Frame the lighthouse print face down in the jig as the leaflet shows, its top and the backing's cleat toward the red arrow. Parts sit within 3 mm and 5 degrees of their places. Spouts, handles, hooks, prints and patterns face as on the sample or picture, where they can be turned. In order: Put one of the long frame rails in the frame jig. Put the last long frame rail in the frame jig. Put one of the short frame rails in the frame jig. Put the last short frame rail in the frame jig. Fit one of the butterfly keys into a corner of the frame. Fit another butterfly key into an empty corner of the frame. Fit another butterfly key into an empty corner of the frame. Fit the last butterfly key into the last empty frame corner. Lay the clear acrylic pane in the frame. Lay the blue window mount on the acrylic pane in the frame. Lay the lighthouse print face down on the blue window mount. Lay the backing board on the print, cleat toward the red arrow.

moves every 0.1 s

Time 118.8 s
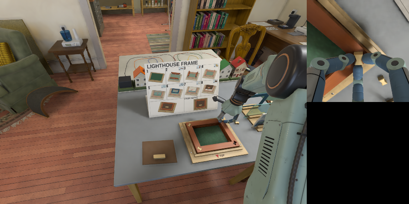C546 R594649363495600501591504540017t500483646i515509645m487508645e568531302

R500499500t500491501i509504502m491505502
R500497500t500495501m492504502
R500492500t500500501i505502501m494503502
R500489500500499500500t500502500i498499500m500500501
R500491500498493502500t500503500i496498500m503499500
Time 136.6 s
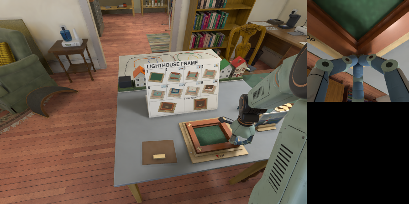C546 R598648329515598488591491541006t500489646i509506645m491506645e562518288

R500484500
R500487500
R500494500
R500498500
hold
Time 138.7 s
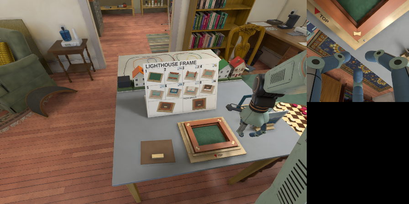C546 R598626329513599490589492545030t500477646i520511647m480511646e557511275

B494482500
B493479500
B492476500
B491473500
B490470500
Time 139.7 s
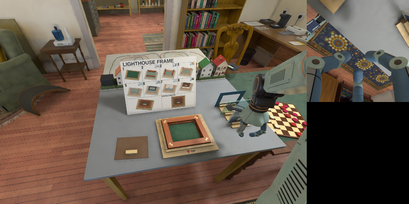C546 R598626329513599490589492545030t500477646i520511647m480511646e555511275

R500500500 B487462500
B487462500
B487462500
B487463500
B488464500
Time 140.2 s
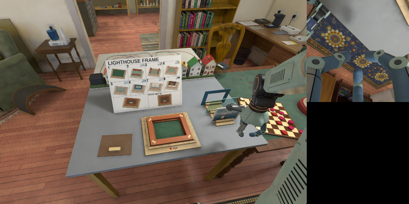C546 R598626329513599490589493545030t500477646i520511647m480511646e555511275

B488466500
B489468500
B490470500
B491473500
B492476500
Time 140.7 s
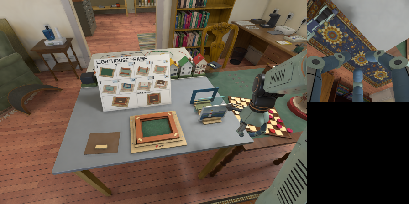C546 R598626329513599490589492545030t500477646i520511647m480511646e556511275

B493480500
B494483500
B495487500
B497491500
B498495500
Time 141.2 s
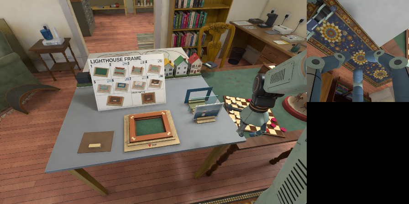C546 R598626329513599490589493545030t500477646i520511647m480511646e556511275

hold
hold
R498491503500499500500
R496483507501499501500
R491480517501498502500
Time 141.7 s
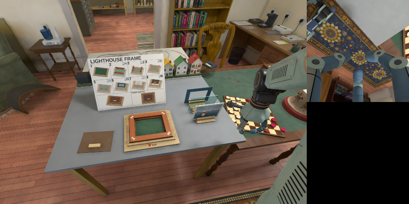C546 R597621331513599491588493546030t500477646i520511647m480511646e556510274

R486482528501497503500
R482488538501496503500
R480495544502496503500
R478499546502496503500
R478500547502496503500
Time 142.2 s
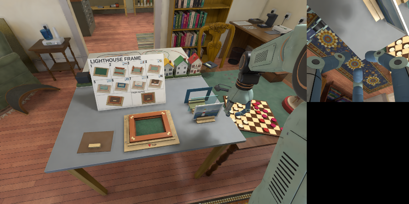C546 R586617354508600494585496552030t500477646i520511647m480511646e556514282

R478500547502496503500
R479501546503497503500
R478501547503496503500
R479501546502496503500
R480502543502496503500
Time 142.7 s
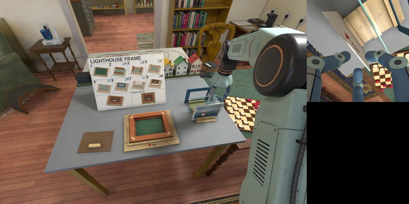C546 R574617379503600497581499558030t500477646i520511647m480511646e556525298

R482504538502497503500
R488508526502498502500
R493511515502498502500
R498508506
hold
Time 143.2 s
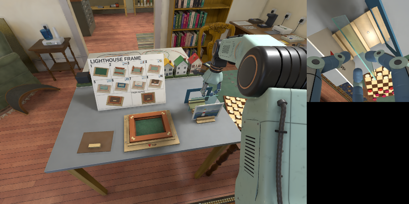C546 R570621389500600500579500561030t500477646i520511647m480511646e556533307

hold
hold
hold
R501506498502499500500
R501512497503497501500
R501513498
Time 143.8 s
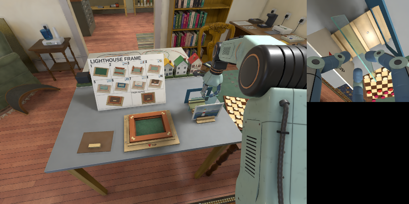C546 R570623388500600502579499562030t500477646i520511647m480511646e556532306

R500510500
R500509500
R500509500i499500500
R500507500t500504499i494497498m505497498
R500505500t500501500i499500500m501500500
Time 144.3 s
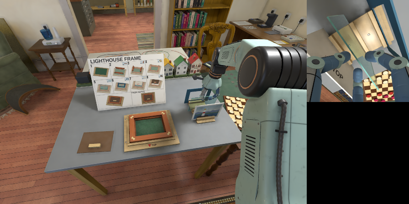C546 R570629388499600503578499563028t500478646i519511646m481511646e556533307

Rt500504499i494497498m506497498
Rt500499501i501501501m498501501
Rt500503499i496497499m503498499
Rt500503501i498499501m501499501
Rt500504500i497498501
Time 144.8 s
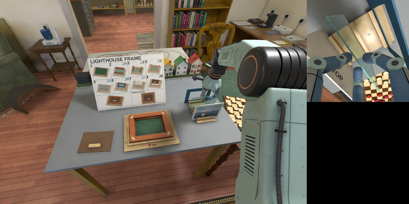C546 R570629388499600503578499563020t500481646i515509646m484509645e556533307

Rt500503501i498498501m502499501
Rt500505500i496498500m503498500
Ri495497500m504498500
Rt500505500m504498500
Rt500505500i496497500m504498500
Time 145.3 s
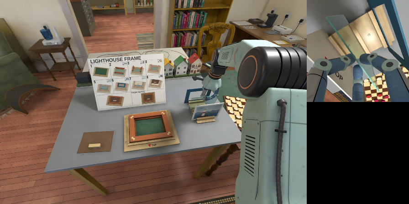C546 R570629388499600503578499563009t500487647i510506647m488507646e556533307

Rt500505500i495497500m504498500
Rt500505499i499500499m504498500
Rt500500499m504497500
Rm505497500
Rt500499500i499499499m505497500
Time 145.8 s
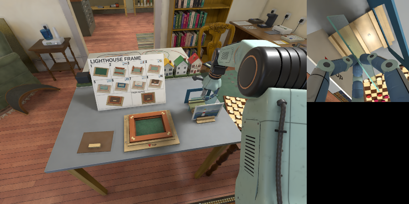C546 R570629388499600503578499563004t500490646i510506647m492504647e556533307

Rt500506498i492495496m506497496
Rt500512494i484491490m513493490
Rt500518490i477487484m520489483
hold
Rm519490485
Rm519490486
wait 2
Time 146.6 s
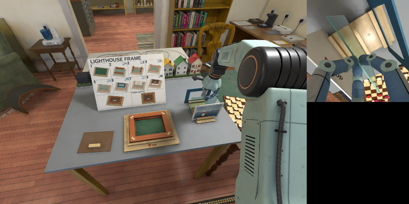C546 R570629388499600503578499563000t500493645i508505646m495502645e556533307

R500491500501500500500
R499482499503500500500
R495474496507501501500
R488470494511501502500
R474479488512501504500
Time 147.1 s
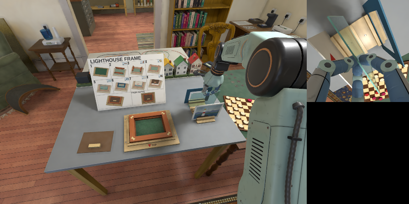C546 R567619387497599513578494562000t500493645i508505646m495502645e555526299

R462492483511501506500
R456500481511500506500
R454502480511500506500
R454502479511501506500
R455503480511501506500
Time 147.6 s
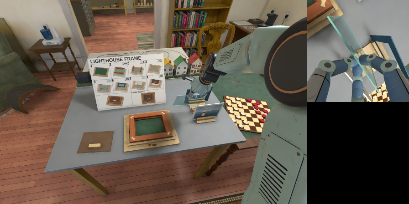C546 R545618378488593533580489559000t500493645i508505646m495502645e547514282

R454504480511501505500
R454505480511501504500
R454505479511500504500
R455504479511500503500
R455504480511500502500
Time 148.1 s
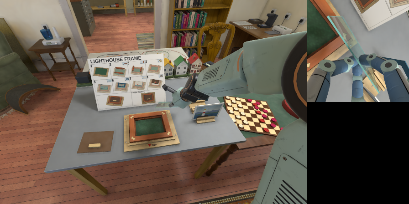C546 R520620367483584552582483555000t500493645i508505646m495502645e542509271

R453506479511500501500
R455507478510500500500
R456507476509500499500
R460509475508499498500
R466511476507499496500
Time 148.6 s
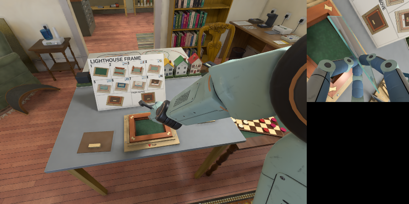C546 R497624354484573567581472551000t500493645i508505646m495502645e536509269

R477513483505500496500
R485513489504500496500
R493508495
hold
hold
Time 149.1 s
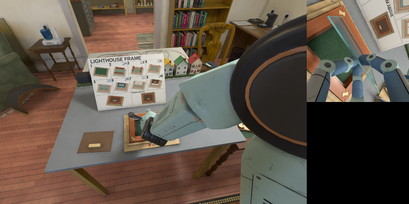C546 R490629349488570571580464549000t500493645i508505646m495502645e530511272

hold
R501501500500499498500
R502503499501499495500
R501507500
R500510501
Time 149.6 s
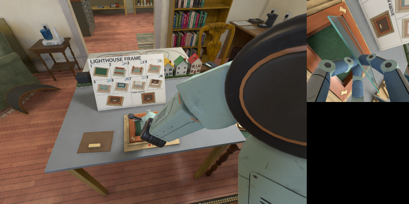C546 R491630349490569571578460549000t500493645i508505646m495502645e528512273

R499509502
R498504502
R498501502
R499501502500500501500
R501504502500500503500
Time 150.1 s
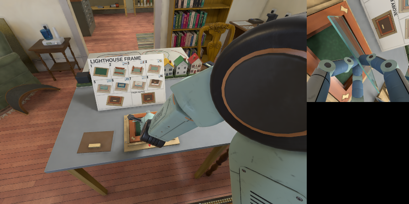C546 R490633350490569571578461549000t500493645i508505646m495502645e527513276

R504507502499500505500t500511494i484490490m515492490
R504506501499500504500t500504498i494497497m505497497
R502503499t500499500i501500500m499501500
Rt500497500i502502500m497502500
R500501498t500495500i504502500m496502500
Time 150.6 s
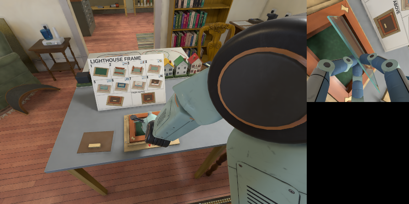C546 R491635350486570571580465549004t500491646i511506647m493503646e527514277

R501500497t500485500i514508499m485509500
R501499495500501500500t500481500i515509499m484510500
R501501494500502500500t500486501i511506500m487508501
R500505493m493505501
R500511491499501499500
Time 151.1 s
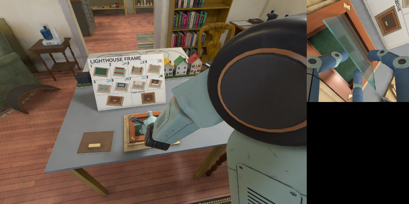C546 R492636348488570571580465548039t500472647i524514646m477513646e526514277

R501515490498501499500
R502516491495500499500
R501516493492500499500
R501514496488500498500
R502513498485500497500
